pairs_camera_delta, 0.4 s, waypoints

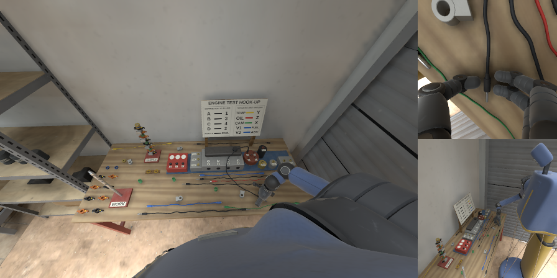R 352 407 963, 1 65 76, 59 -62 52, 24, tips 0 -24 158, 15 23 160, -15 22 160. Base. Camera 988, 0 -66 -75

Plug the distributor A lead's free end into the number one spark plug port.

position x=+0 y=+3 z=+0 rotation rx=-0.1 ry=-0.1 rz=+0.0 grip=-9 thumb thumb_x=+0 thumb_y=+4 thumb_z=+1 index index_x=+0 index_y=-4 index_z=+0 middle middle_x=+0 middle_y=-5 middle_z=+0 | base forward=+0 left=+0 turn_left=+0.0
